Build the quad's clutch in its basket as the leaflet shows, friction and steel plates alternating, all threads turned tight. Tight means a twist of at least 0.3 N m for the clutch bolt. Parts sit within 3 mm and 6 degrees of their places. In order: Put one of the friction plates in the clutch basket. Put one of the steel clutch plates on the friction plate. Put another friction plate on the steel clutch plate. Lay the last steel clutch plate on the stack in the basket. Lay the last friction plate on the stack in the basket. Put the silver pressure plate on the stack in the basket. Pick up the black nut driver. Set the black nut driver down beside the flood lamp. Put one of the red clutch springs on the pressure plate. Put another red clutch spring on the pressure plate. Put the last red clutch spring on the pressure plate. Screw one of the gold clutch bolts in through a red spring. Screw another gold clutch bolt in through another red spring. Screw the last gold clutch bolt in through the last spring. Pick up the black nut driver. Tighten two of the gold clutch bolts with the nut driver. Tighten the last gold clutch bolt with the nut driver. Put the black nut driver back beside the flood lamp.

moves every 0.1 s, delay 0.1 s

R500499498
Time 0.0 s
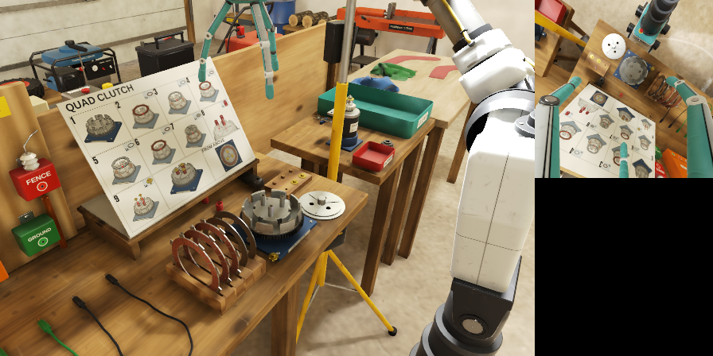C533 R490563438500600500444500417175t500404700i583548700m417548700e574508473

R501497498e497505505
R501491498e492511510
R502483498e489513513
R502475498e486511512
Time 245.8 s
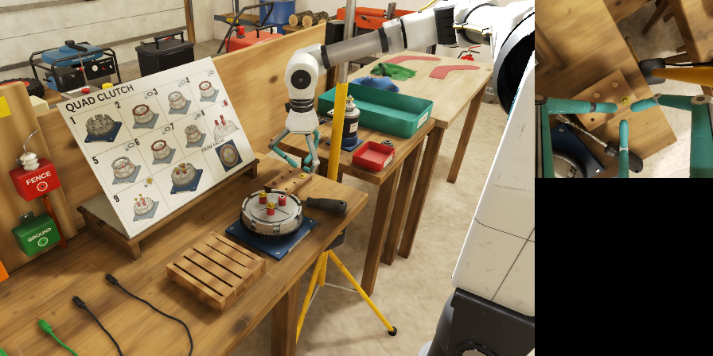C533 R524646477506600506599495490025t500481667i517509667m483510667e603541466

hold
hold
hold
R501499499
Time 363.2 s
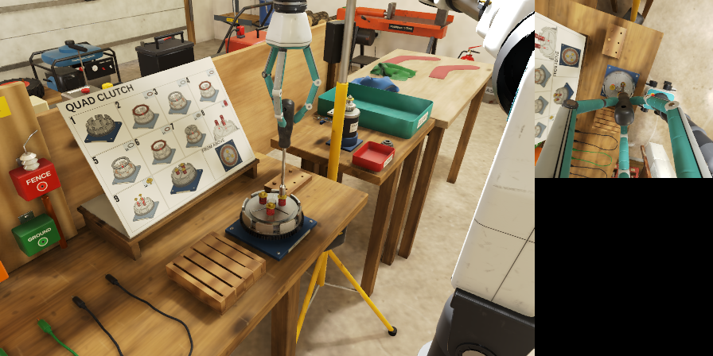C533 R509581428499600499564499423025t500482698i516510699m482511699e589520466

hold
hold
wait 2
R501499499500503500500
R501500499500506500500
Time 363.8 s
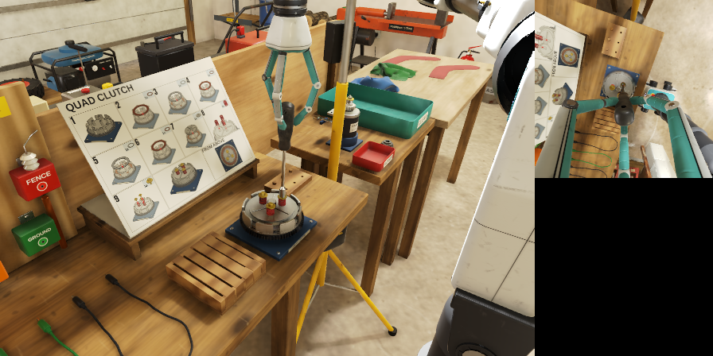C533 R509582428499600499564499423025t500482698i516510699m482511699e589521466

R501500498500508500500
R500500498500509500500i459479478
R500499498500509500500
R500499498500510500500i458481479m539477479
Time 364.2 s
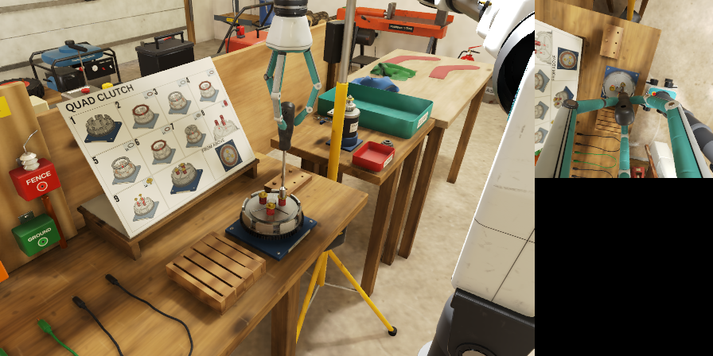C533 R509582428499600498558499418025t500482698i517509699m483512698e589521466

R500500498500510500500
R500500498500510500500
R500499498500509500500i457483479m538475480
R500499498500509500500
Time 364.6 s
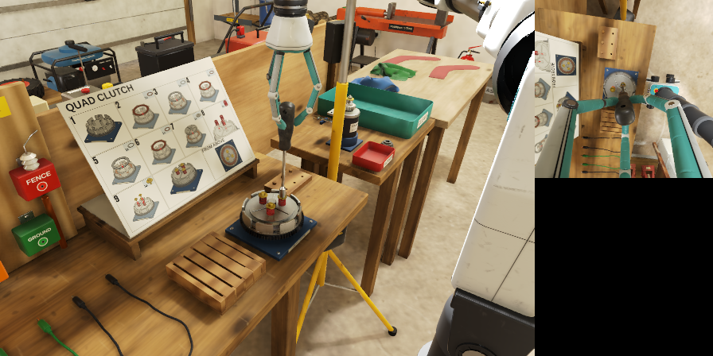C533 R509582428499600499549499413026t500482698i518508699m485513698e589521466

R501500498500510500500i455485478m536474480
R501500498500510500500
R501499498500510500500i454487478m534472480
R500499498500510500500
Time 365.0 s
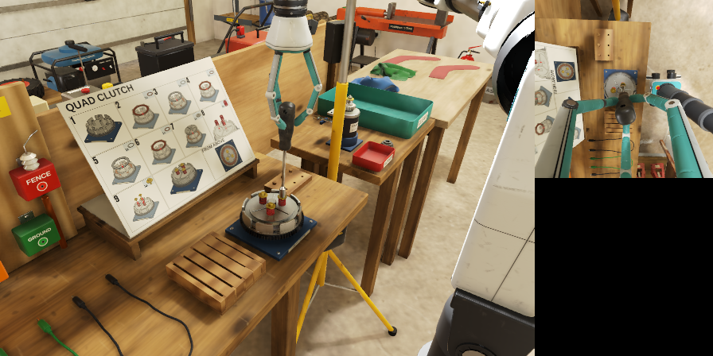C533 R509582428499600499541499409026t500482697i519507699m486514698e589521466

R500500498500508500500i453488478m533470480
R500499498500506500500t500526491i454490479m534469480
R501499498500505500500
R501500498500504500500t500525491i455492480m534468480
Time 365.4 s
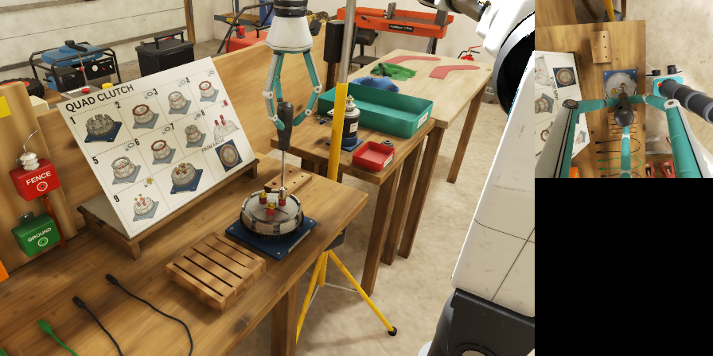C533 R509582428499600499533499406024t500483697i516505698m484514698e589521466

R500500498500504500500i455493480m534467480
R500500498500504500500i455494480
R500500498500506500500i455495480m534466479
R500500498501507500500i455496480m534465479
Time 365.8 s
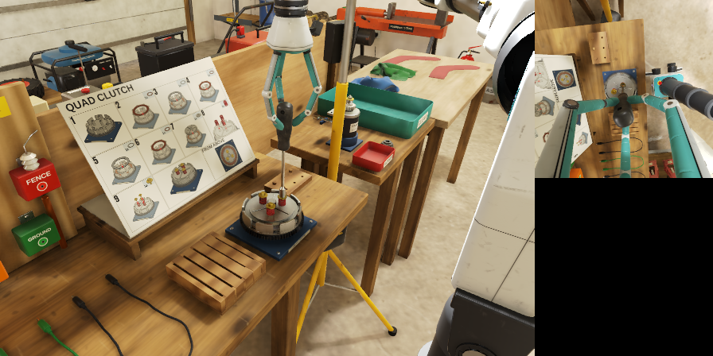C533 R509582428499600499529499404023t500483697i515505698m483514698e589521466

R500500498501507500500i455497480
R500500498501506500500t501524491i455499480m534464479
R500499498500505500500
R500499498500504500500i455501481m533462479
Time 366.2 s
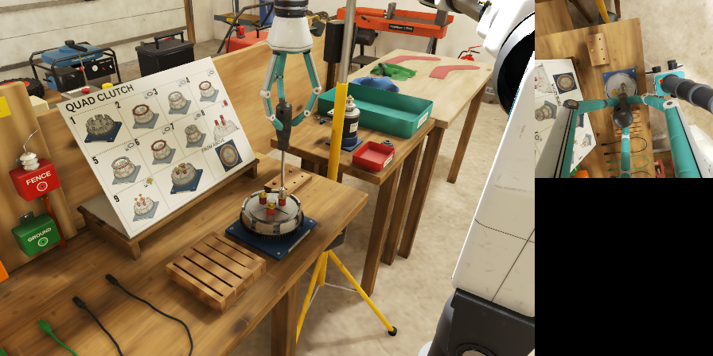C533 R509582428499600499524499403023t500484697i514504697m483515698e589521466

R500500498500504500500
R500500498500504500500t501523492i455502481m533461478
R500500498500505500500
Rt501524491i460496482m532461478
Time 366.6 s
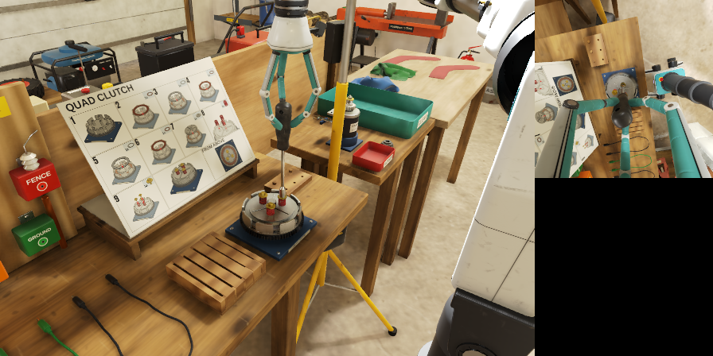C533 R509582428498600499520499402023t500483697i511509697m483514698e589521466

R500499499500505500500
hold
R500500498501505500500
R500500498501505500500t501525491i460497483m531460478
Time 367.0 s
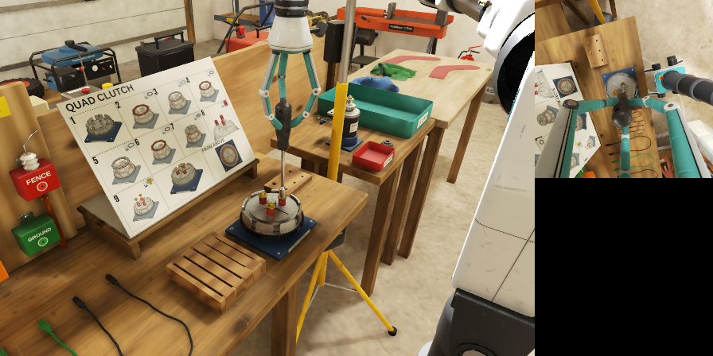C533 R509582428498600499517499401023t500483697i511509697m483514698e590521466

hold
R500498499500499500500
Ri461498483m531458477
hold
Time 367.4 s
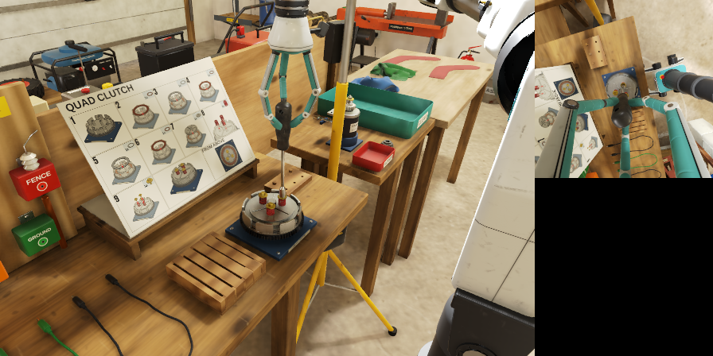C533 R509582428498600499516499401023t500483698i511509697m483514698e590521466

R500499498i462498484m531458477
hold
R500499498500500500500
R500499498500497500500t500526490i463498485m531458477
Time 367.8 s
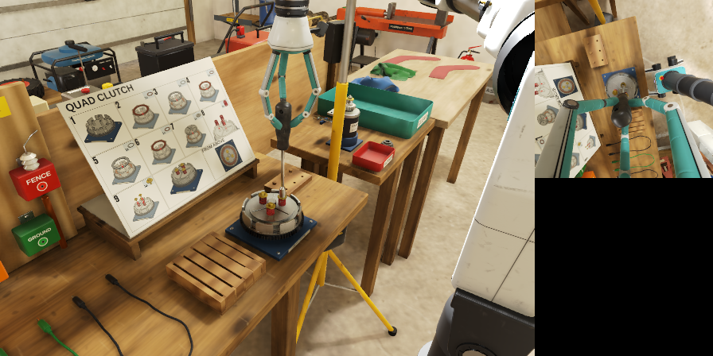C533 R509582428498600499518499402023t500482698i510509697m483513698e590521466

R500499499500493500500
R500499499500490500500
R500499499500491500500t500517494i478498492m524478488
R500499499500494500500t500503499i497499499m504496499
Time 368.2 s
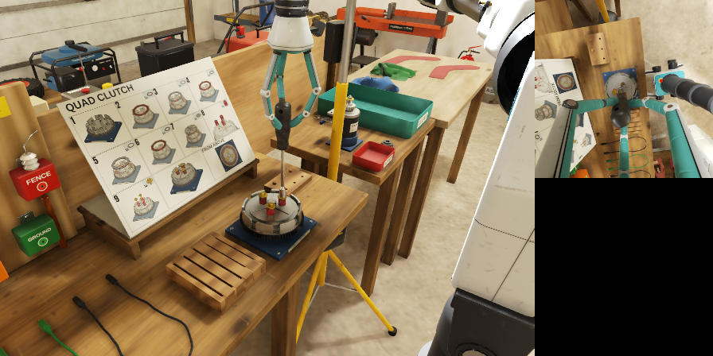C533 R509582428498600498526499403023t500482698i508511697m481511698e590521466

Rt500499500i503498500m501502500
Ri503499500m500501500
Rt500499500i502500500m499501500
Rt500499500i502500500
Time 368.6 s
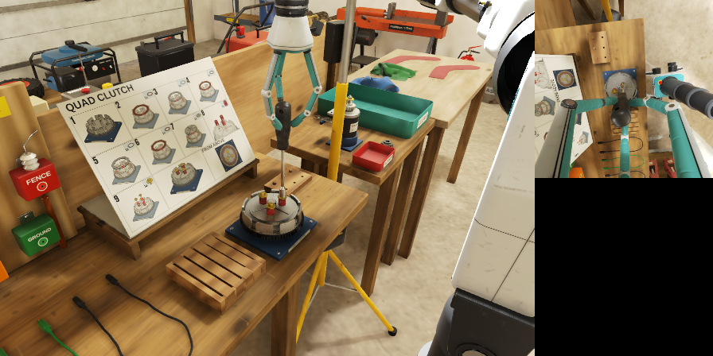C533 R509582428498600498530499405029t500479698i513511698m480514699e590521466

R499499498m499500500
R497499497501500499500
R496498497502500498500t500501502i501498502m502497501
hold
Rt500503501m503497500
Rt500504499i497497499m504497499
